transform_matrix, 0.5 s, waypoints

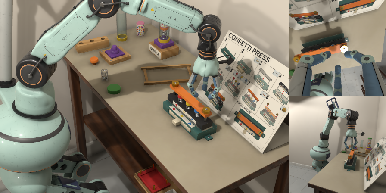R 439 -367 959, 0 0 -100, -69 -72 0, 41, tips 0 -29 147, 25 14 146, -24 15 147. Camera -411 -1371 1895, 42 69 -59, 86 -52 0
matrix: 0.722 -0.692 -0.003 0.439 -0.692 -0.722 -0.002 -0.367 -0.001 0.004 -1.000 0.959; gripper: 0.041; thumb: 0.000 -0.029 0.147; index: 0.025 0.014 0.146; middle: -0.024 0.015 0.147

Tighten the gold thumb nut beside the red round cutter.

matrix: 0.973 0.230 -0.001 0.438 0.230 -0.973 0.000 -0.316 -0.001 -0.001 -1.000 0.968
